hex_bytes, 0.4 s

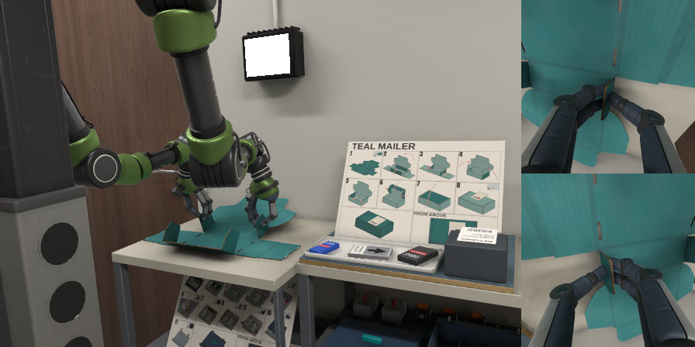R -24 362 1303, -17 95 28, -85 -28 44, 0, tips 0 -8 144, 12 6 146, -12 6 146. L -210 361 1412, 33 94 -2, -81 29 52, 0, tips 0 7 144, 12 -7 146, -12 -8 146. Base. Camera 418, -1 16 99, 100 6 0

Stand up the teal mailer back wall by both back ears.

8E39478477FE4C670DFFC8008008008008008008008008008DB92179A80A4B9902FFF800800800800800800800800800800800800
